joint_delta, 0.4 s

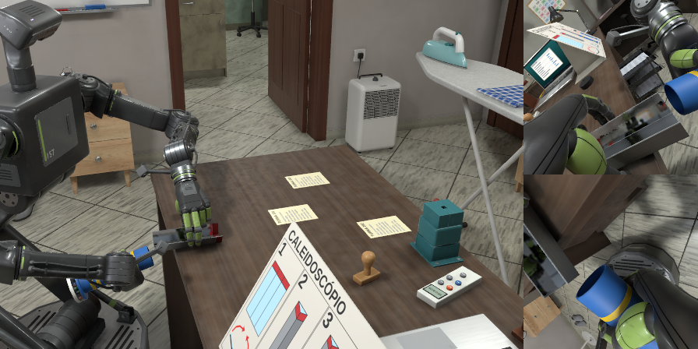R joints 60 59 -82 92 129 -74 59, 351 -165 -10, -64 77 -3, 24 16 -96, 14, tips 16 32 122, 21 61 123, 4 61 122, -12 59 119, -27 72 109. L joints 66 21 -74 99 50 -52 23, 497 -82 25, 13 -17 -98, -57 80 -22, 73, tips 15 2 124, 24 -87 125, 6 -87 125, -9 -41 63, -21 -39 58. Torso joints 287. Base. Camera 991 -1218 796, -23 87 -44, 97 26 0

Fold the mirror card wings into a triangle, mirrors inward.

R501500499501499499504486t503518494i499489497r500498499l501498500 L560437486418593401467492t500493501i500500500m500499500r499500502l500500500 B500500500
